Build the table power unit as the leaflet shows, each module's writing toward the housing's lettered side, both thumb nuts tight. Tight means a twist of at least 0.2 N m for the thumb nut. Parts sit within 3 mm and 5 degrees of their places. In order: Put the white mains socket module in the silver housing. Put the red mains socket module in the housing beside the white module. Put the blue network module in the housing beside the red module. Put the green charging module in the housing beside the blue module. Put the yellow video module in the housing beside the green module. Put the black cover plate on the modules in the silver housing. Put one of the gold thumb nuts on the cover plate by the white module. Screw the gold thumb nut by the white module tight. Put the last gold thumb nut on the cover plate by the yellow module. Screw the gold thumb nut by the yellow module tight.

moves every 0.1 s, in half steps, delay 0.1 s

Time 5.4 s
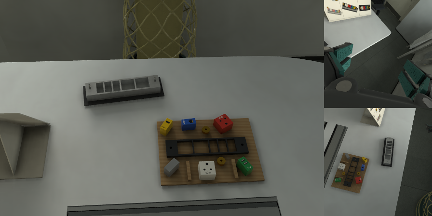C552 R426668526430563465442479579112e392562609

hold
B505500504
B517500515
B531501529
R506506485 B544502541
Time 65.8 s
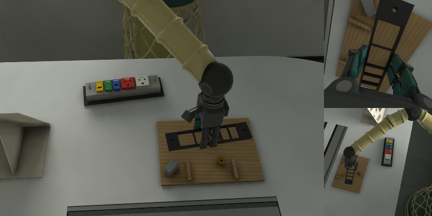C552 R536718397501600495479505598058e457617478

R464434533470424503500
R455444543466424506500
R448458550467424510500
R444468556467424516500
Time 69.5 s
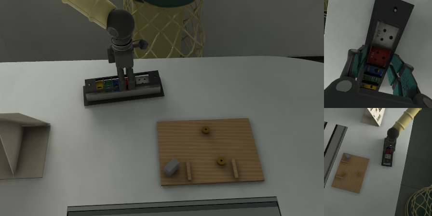C552 R474725456502600499517499401058e377623513

R501510502
R501508502
hold
hold
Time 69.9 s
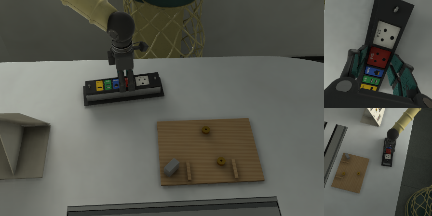C552 R474727456502600500517499401058e378623513

R501500502500498500514
R501500502500498500504
hold
R501498502500500500500
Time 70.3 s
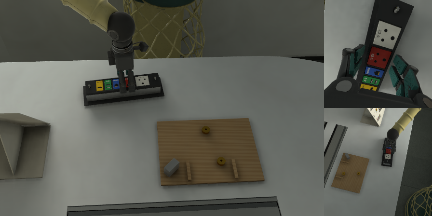C552 R474727457502600500517499402064e378623513

hold
R503490500
R502480499
R508462494496500501500
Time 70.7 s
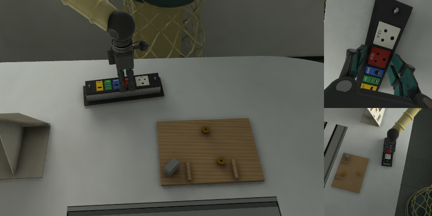C552 R474725456502600499517499401062e377623513

R516448488492498499500
R534442469483498498500
R552446450473498498500
R571458432466496498500
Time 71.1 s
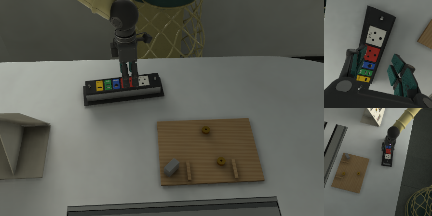C552 R479715452503599490518490402062e379619514

R586472418461494495500
R593484411464494493500
R596490408468494492500e577486446
R596494408479494493500
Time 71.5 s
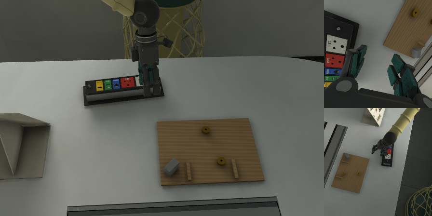C552 R497710434507594466521465409062e393611507

R596498408488494494500
R594502409496494495500
R596502408503494498500
R594506409514496502500
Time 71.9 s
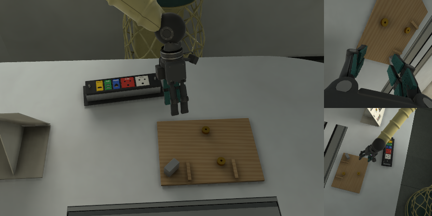C552 R517710415511591461523459412062e412610494

R593512411525496506500
R588518417532496508500
R579524426536496510500
R569528436533496510500
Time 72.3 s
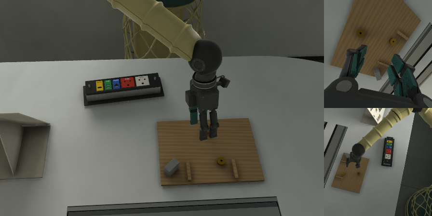C552 R536712396507598480528479406062e438619480

R562534447527496509500
R548536461518496507500
R532534473509498505500
R517524482
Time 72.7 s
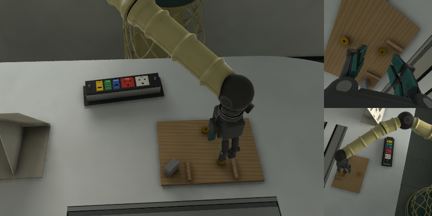C552 R548719386501600500531500405062e464634471

R508514491
R503508498
hold
R500500500500500500500
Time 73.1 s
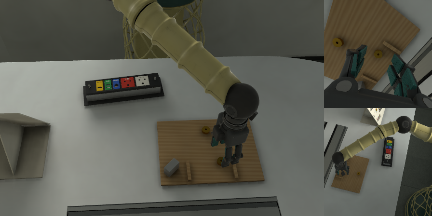C552 R550722384500600500531500405062e470639470

R500498500
R500498500500500500488
R500498500500506500500
R500498500500514500500
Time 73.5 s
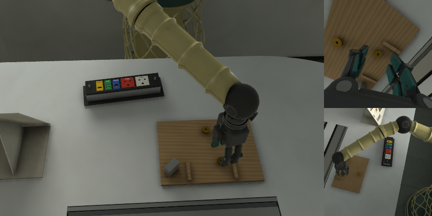C552 R550722384500600500531500405050e470639470

R500498500499524498500
R497498500499532498500
R494498499500530500500
R497498500501522502500
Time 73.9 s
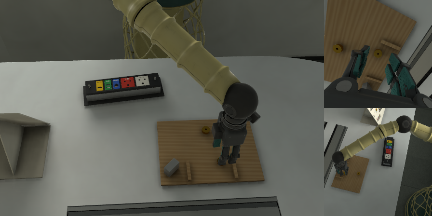C552 R549722383501600500512500401050e470638470

R500500500500512500500
hold
hold
R501506502
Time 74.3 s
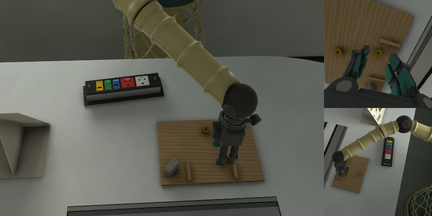C552 R549722383500600500505500400050e470638470

R501516502
R501530502
R501538502501500502500
R501538502
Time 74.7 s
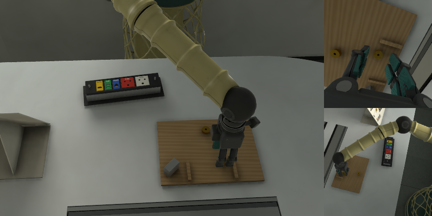C552 R549727384500600500505500400050e470639470

R500534500
R500526500
R500516500
R501506502
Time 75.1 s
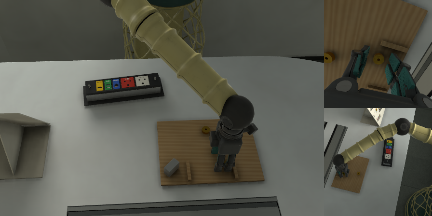C552 R549733383500600501505501400050e471643469

hold
hold
hold
R500500500500498500462
hold
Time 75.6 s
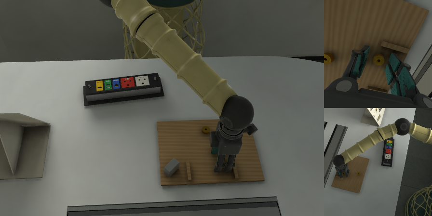C552 R549734384500600500505500400050e471644469

hold
hold
hold
hold
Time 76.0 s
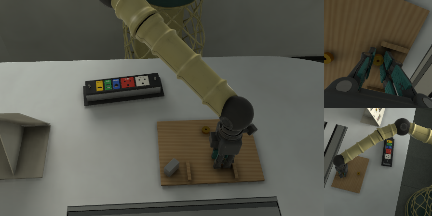C552 R549734384500600501506501400022e471644469

R500494500
R500486500
R501470502497498500500
R500452503497494500500
R495438509493486498500
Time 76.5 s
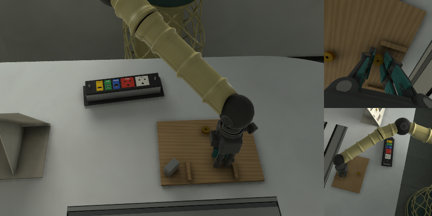C552 R549731383500600500506500400022e471642469

R487430523485472497500
R475430537474460495500
R462436555466452496500e384414539
R451448571462446497500e371418549
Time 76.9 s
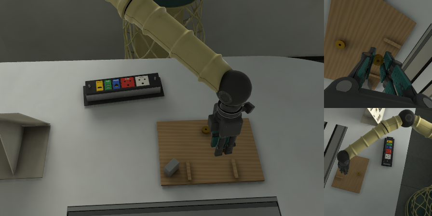C552 R545716389504599485529484406022e452625475

R443462587461440502500
R437476599465438510500
R434486604472438516500
R432494605484440522500
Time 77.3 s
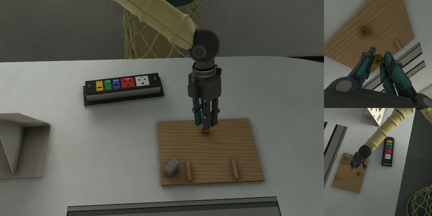C552 R533708408514591461567462436022e425612487

R432500605496440528500
R432506605507440532500
R431508607520438535500
R431514604530438535500
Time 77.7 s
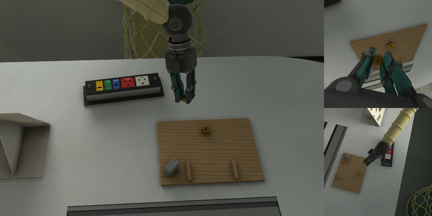C552 R518709431513593465594477474022e407610497

R435520599536440530500
R441526591535444526500
R450530576530452520500
R461532561523462513500
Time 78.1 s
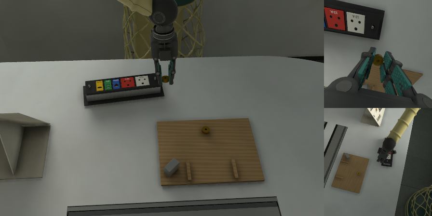C552 R505713452504599490599498514022e398614500

R473530544516474508500
R484526528509486505500
R491518515504494502500
R495510506
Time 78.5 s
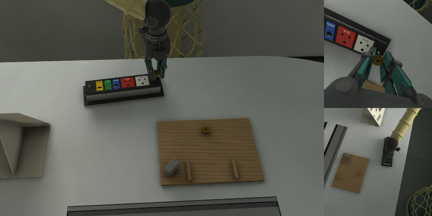C552 R499718460500600499595500530022e395617501

R498504504
hold
hold
hold
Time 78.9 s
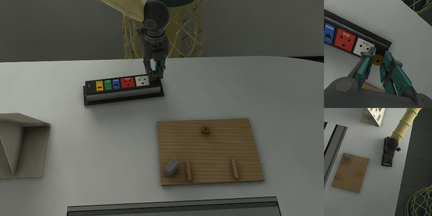C552 R498720460500600499595500531022e394618501

R503502500
R504504502
R504506502
R504508502
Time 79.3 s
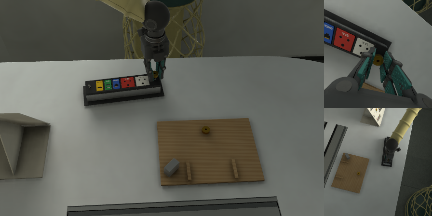C552 R499721461500600500595500531022e395618500

R501508502
R500508500
R500510500
R501508502
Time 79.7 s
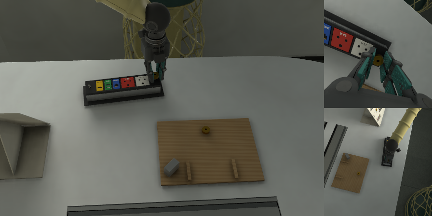C552 R499723461500600500595500531022e395619499

R501506502
hold
hold
R501502502501526502500
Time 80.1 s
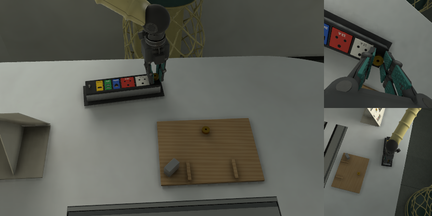C552 R499723461500600499595500531022e395619499

R501502502500556500500
R501502502500582500500
R501502502502598499500
R501502502502604499500
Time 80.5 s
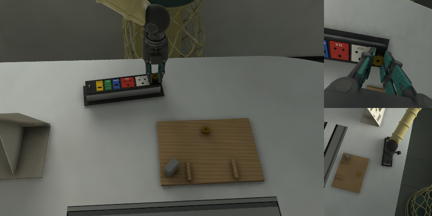C552 R499723461500600500599500486022e398616500

R501502502500604500500
R501502502500604500500
R501500502500606500500
R501500502499606498500
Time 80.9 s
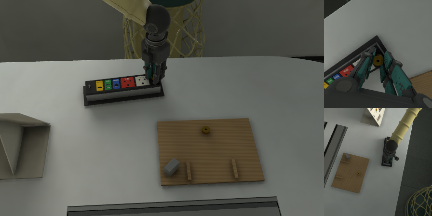C552 R499723461500600500569500427022e400611501

R501500502499606498500
R501500502499608498500
R501500502500608500500
R501500502500610500500
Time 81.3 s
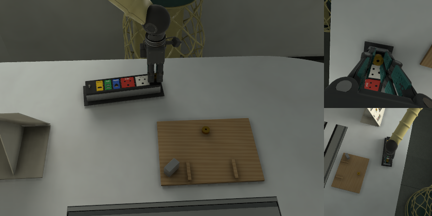C552 R499723461500600500495500400022e405604502

R501500502500610500500e543452513
R501500502500610500500
R501500502500610500500
R501500502500612500500
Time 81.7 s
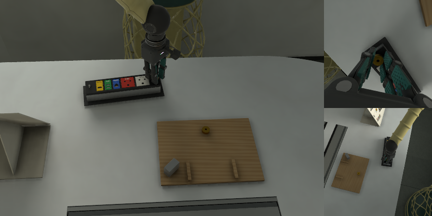C552 R499724461500600500418500443022e416592505

R501500502500614500500e565444518
R501500502500618500500
R501500502500620500500
R501500502500620500500
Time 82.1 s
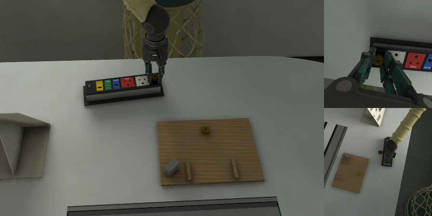C552 R499724461500600500401500514022e426584508

R501500502500620500500
R501500502498620501500e604450526
R501500502500616503500
R501500502501608502500
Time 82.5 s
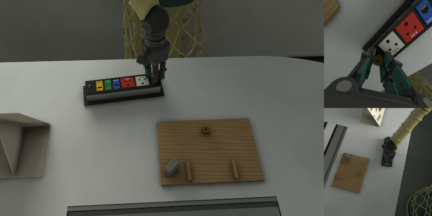C552 R499724461501600500449500586022e444573514

R501500502500580500500
R501500502498540501500
hold
R501500502500500500500
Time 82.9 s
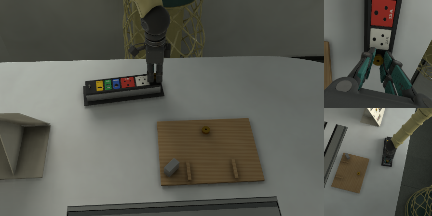C552 R499724461500600500505500600022e457568517

hold
hold
R501500502501484502515e481506495
R501500502501464502510e452516487
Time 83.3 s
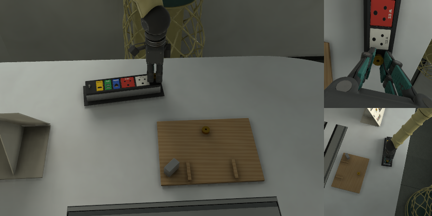C552 R499724461500600500505500600022e457568517

R501500502500438500500
R500500500500418500500
R500500500500400500500
R500500500500392500500
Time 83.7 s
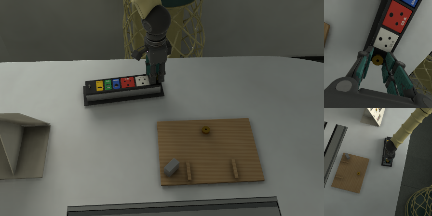C552 R499724461500600500464500593032e446573514

R500500500500390500500
R500500500500388500500
R500500500501388502500e427554478
R500500500501388502500
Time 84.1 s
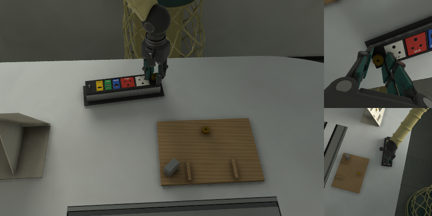C552 R499724461500600500407500537032e427583509

R503500500500386500500
R501500502500388500500
R501500502500388500500e453548485
R501500502501388502500
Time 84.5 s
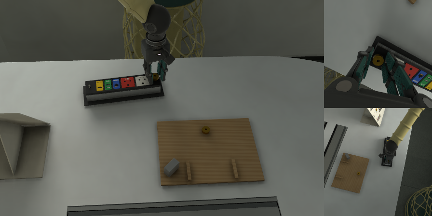C552 R499724461500600500410500456032e413595505

R503500500501388502500
R503500500500390500500
R500502500500392500500
R498500501501394502500
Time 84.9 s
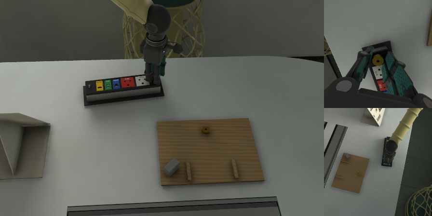C552 R499724461500600500472500404032e405604502

R501500502501394502500
R503500500500392500500
R501500502500392500500
R500500500500394500500
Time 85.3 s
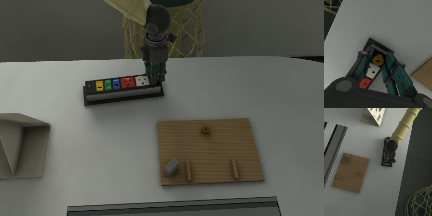C552 R499724461500600500549500413032e400612500

R500500500501394502500
R503500500501392502500
R503500500500394500500
R501500502500396500500
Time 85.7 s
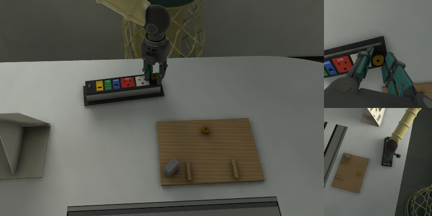C552 R499724461500600500599500484032e396619499

R500500503500398500500
R501500502500398500500
R503500500500398500500
R503500500501404502500
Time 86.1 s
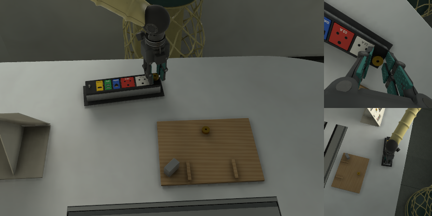C552 R499724461500600500582500557032e393624498

R500500500500416503500
R500498500498450501500
R501498502500482500500
R501500502
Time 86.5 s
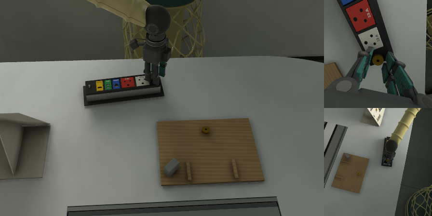C552 R499724461500600500545500589032e393625498

hold
hold
R500500500500504500480
R500500500500516500500
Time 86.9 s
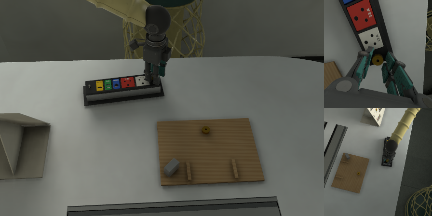C552 R499724461500600500545500589032e393625498

R501498502500534500500
R501498502500560500500
R501498502499582498500
R501498502499594498500
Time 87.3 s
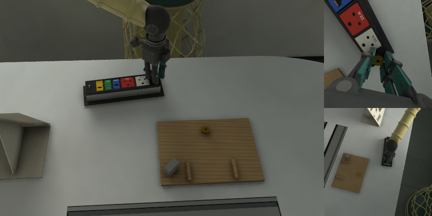C552 R499724460500600500566500575022e393624498

R501498502500600500500
R501498502500604500500
R501498502500606500500
R501498502500608500500
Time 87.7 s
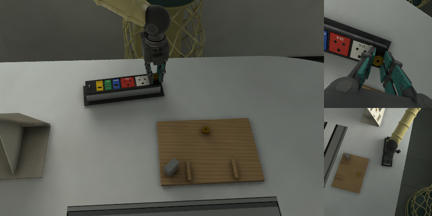C552 R499724461500600500599500511022e395620499

R501498502500608500500
R501498502500608500500
R501498502499608498500
R501498502499606498500
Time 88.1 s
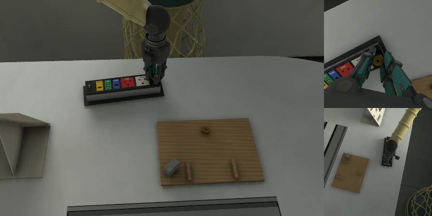C552 R499724461500600500577500436022e399614500

R501498502499606498500
R501498502499608498500
R501498502500608500500
R501498502500606500500
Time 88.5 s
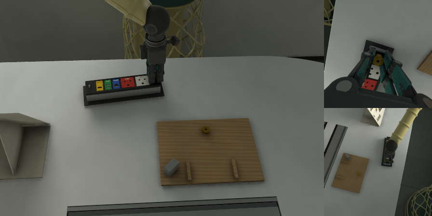C552 R499724461500600500498500400022e404606501

R501498502500606500500
R501498502500608500500
R501498502500610500500e541452514
R501498502500614500500
